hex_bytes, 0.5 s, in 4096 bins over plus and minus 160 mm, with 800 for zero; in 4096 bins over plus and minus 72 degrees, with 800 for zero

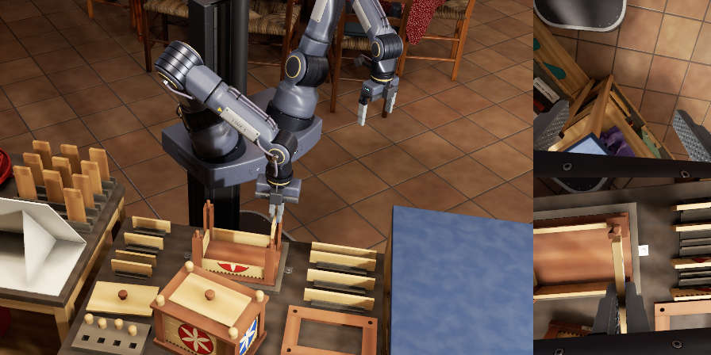R 74 1157 1307, -1 100 0, 99 1 -16, 7. L 373 1069 1685, 0 100 0, 77 0 64, 110. Base. Camera 1350, 3 62 79, 100 -4 0

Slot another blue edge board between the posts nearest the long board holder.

7F97FE8F2800800800FFF800800800800800800000800800800
